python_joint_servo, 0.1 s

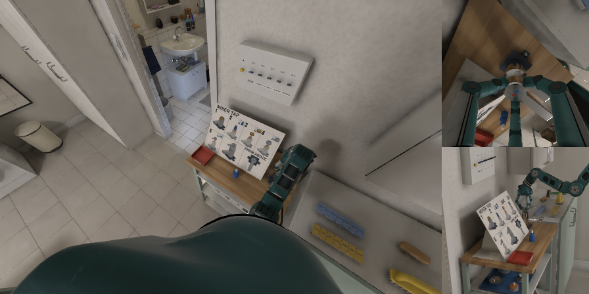R joints 15 26 88 8 -75 169, 572 -120 1015, 0 0 -100, -100 6 0, 33, tips 0 -24 152, 22 13 151, -21 12 151. Torso joints 825. Base. Camera 99 29 1712, 55 23 -80, 39 -92 0
arm.servo_j([0.269, 0.462, 1.537, 0.136, -1.312, 2.950])
arm.gripper.move(0.033)
arm.move_thumb(0.000, -0.024, 0.152)
arm.move_index(0.022, 0.013, 0.151)
arm.move_middle(-0.021, 0.012, 0.151)
torso.move(0.825)
base.move(0.000, 0.000, 0.000)

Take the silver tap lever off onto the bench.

arm.servo_j([0.269, 0.464, 1.549, 0.137, -1.327, 2.951])
arm.gripper.move(0.018)
arm.move_thumb(0.000, 0.005, 0.136)
arm.move_index(-0.012, -0.007, 0.128)
arm.move_middle(0.012, -0.007, 0.128)
